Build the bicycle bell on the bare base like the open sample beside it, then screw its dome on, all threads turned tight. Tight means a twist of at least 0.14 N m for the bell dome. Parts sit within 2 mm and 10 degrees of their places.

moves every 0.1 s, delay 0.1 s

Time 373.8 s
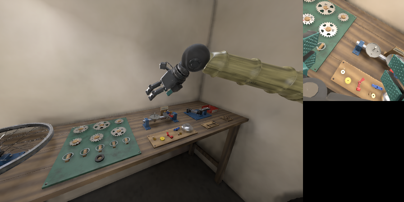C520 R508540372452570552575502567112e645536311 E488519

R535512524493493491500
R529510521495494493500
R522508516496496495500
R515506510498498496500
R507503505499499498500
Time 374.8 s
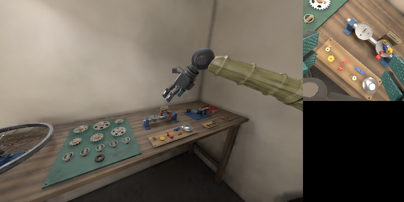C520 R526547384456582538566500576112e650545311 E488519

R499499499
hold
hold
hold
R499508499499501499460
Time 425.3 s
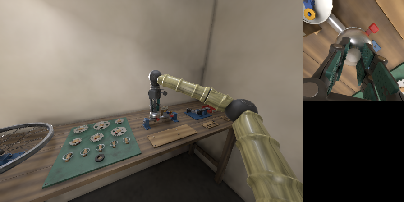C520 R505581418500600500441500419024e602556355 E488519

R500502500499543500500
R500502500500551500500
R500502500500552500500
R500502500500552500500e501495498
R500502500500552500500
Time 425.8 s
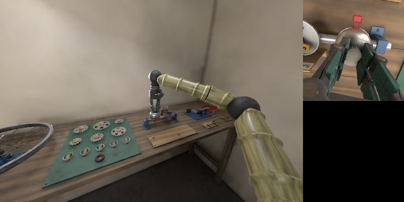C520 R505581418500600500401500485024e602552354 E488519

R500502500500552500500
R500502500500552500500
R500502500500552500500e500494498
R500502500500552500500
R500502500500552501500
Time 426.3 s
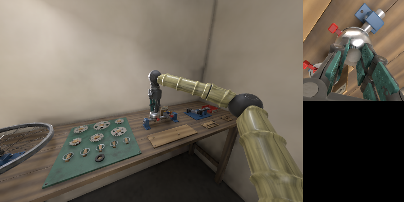C520 R505581418501600500431501573024e602548353 E488519

R500502500500552500500
R500502500500552500500
R500502500500552500500e500493497
R500502500500552500500
R500502500500552500500
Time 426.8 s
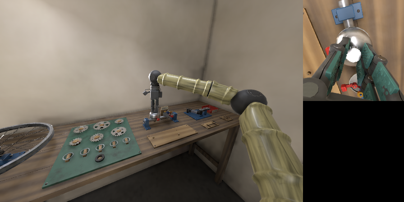C520 R505581418500600500521500598024e602543351 E488519

R500502500500552500500
R500502500500552500500
R500502500500552500500e498491497
R500502499499552500500
R500502499499552500500
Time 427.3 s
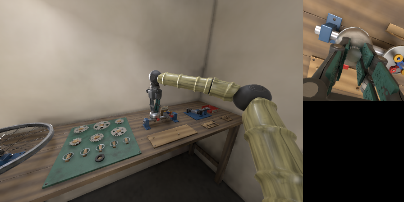C520 R505581418500600500593500537024e602538348 E488519

R500502499500551500500
R500502499500551500500e498489495
R500502500499553500500
R499502500499554500500
R499502499500554499500e496487494
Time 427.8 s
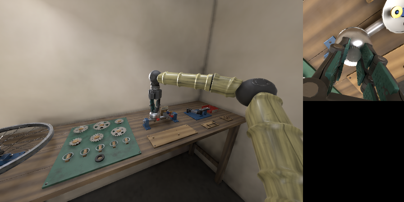C520 R505581418500600500583500444024e600531345 E488519

R499502499500554499500
R499502500499554500500
R499502500499554500500
R499502500499554500500
R499502500500552499500e493485493
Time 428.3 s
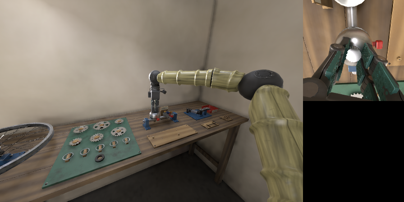C520 R505581418500600500496500400024e598523342 E488519

R499502499500539499500
R498502499499524500500e483473486
R498503499499517500500e466450473
R498503499500516499500e453443467
R498502499500515498500e448448467
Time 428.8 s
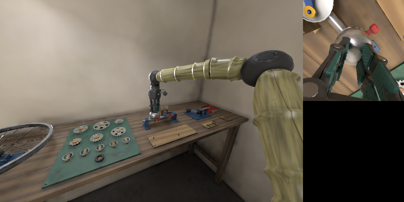C520 R505581418499600499442499419024e589509334 E488519

R498502499500515499500e446457470
R498502499500515499500e449466474
R499501499500509499500e466481484
hold
hold
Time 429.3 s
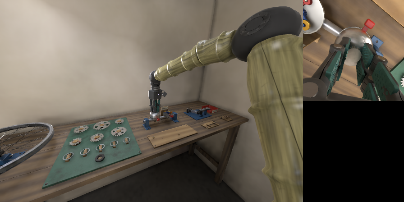C520 R505581418499600499425499434024e566489320 E488519

hold
R499501499500500499510
hold
hold
R499500500
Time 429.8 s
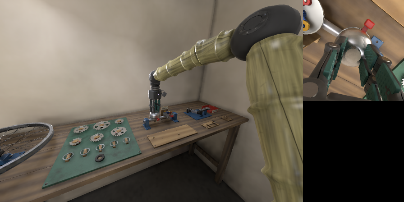C520 R505582418500600499424500435034e565488320 E488519

R499500500501487500500
R499499500500466500500
R501499500500451500500
R501499500500446500500
R500499500500446500500
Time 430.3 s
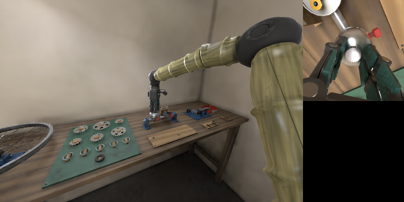C520 R505581418500600500469500405034e572492323 E488519

R499499500500446500500
R499501500500446500500
R500500500500446500500
R500500499500447500500
R500500499500447500500
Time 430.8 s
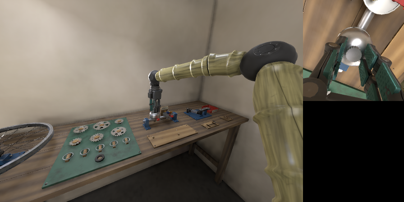C520 R505581418500600500565500424034e585503331 E488519

R499500500500446500500
R500500500500446500500
R500500500500446500500
R500500499500446500500
R499500499499446500500
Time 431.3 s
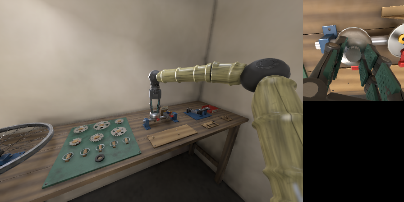C520 R505581418500600500599500514034e593514337 E488519

R499500500500446500500
R500501500500446500500
R500500500500446500500
R499500500500446500500
R499500500500446499500
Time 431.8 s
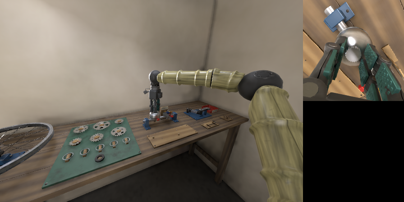C520 R505581418500600500540500592034e598523342 E488519

R500500500500446500500
R500500499500446500500
R500500499500447500500
R499500500500448500500
R499500500500449500500
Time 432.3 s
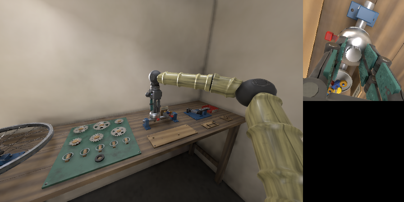C520 R505581418500600500443500583034e600531345 E488519

R500500500500449500500
R500500500500448499500
R500500500500448499500
R499499500500449500500
R500500499500449500500
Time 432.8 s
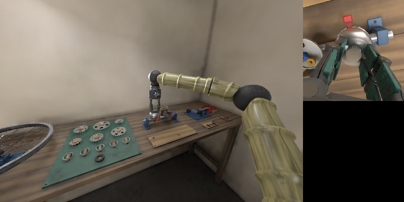C520 R505581418501600500400501500034e601538348 E488519

R500500499500453500500
R499500500500468500500
R499500500500482500500
R499499499500489500500
R500499499500490500500
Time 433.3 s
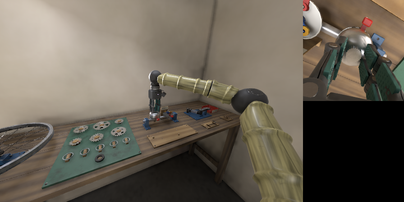C520 R505581418500600500419500442034e602542350 E488519

R500500500500490500500
R500500500500491500500
R499500500500491500500
R499500500500490500500
R499500499500490500500e500509504
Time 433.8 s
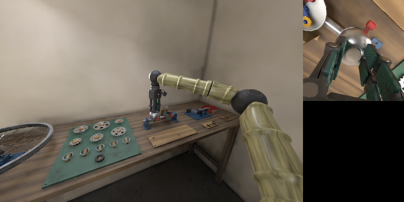C520 R505581418500600500431500428034e602543350 E488519

R498500499500490500500e499529512
R500500500500492500500e499540515
R502501501500496500500
hold
hold
